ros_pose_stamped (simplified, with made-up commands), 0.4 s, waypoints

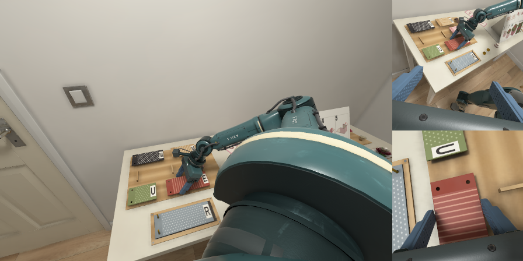R 374 -342 24, 29 41 -86, 80 -59 -1, 75. L 345 49 337, 3 -79 -61, -98 -15 14, 110. Base. Camera 83 -70 570, 50 -65 -57, -79 -61 0
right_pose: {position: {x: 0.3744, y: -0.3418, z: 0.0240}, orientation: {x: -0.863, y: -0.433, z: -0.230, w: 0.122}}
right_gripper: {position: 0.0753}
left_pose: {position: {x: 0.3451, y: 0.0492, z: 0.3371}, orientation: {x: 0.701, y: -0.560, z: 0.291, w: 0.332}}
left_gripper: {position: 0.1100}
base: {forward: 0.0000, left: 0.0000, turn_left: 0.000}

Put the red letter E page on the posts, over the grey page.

right_pose: {position: {x: 0.3711, y: -0.3385, z: 0.0409}, orientation: {x: -0.864, y: -0.433, z: -0.230, w: 0.117}}
right_gripper: {position: 0.0673}
left_pose: {position: {x: 0.3451, y: 0.0494, z: 0.3374}, orientation: {x: 0.701, y: -0.560, z: 0.291, w: 0.332}}
base: {forward: -0.0002, left: 0.0009, turn_left: 0.000}
